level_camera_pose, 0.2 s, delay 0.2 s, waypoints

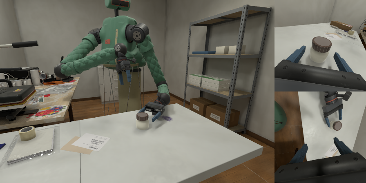R -79 175 883, 15 94 -31, 55 -34 -76, 88. L 45 355 741, -62 25 -75, -77 0 64, 96. Camera 1134, 0 26 96, 100 2 0
R480544471515594469555466424088 L511589435438525425423500564096

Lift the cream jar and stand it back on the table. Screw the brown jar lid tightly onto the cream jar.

R480544471515594470556467424088 L519574444442542430423500564096
